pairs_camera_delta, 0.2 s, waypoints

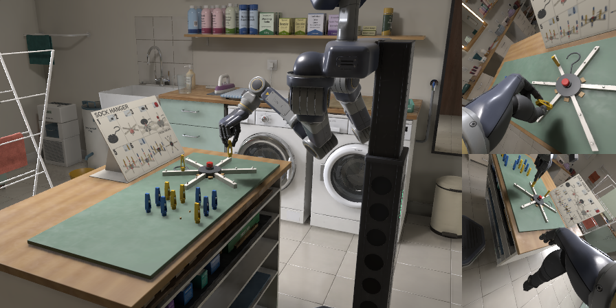R 315 -138 1884, 0 96 30, -94 10 -32, 96, tips 15 -12 123, 21 106 124, 4 106 125, -13 107 122, -28 104 102. L -6 -38 1633, 1 96 29, 97 -8 24, 3, tips 16 -33 124, 16 -57 125, 7 -44 64, -10 -42 57, -22 -41 52. Base. Camera 603, -1 -95 -30

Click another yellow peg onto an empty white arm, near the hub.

R: position x=+0 y=+0 z=+0 rotation rx=+0.3 ry=+0.8 rz=+0.3 | L: position x=+24 y=+28 z=+70 rotation rx=+0.6 ry=+9.4 rz=+2.9 grip=-2 thumb thumb_x=+1 thumb_y=-7 thumb_z=-2 index index_x=+1 index_y=+8 index_z=-3 middle middle_x=+0 middle_y=+0 middle_z=+0 ring ring_x=+0 ring_y=+0 ring_z=+0 little little_x=+0 little_y=+0 little_z=+0 | base forward=+0 left=-1 turn_left=+0.0
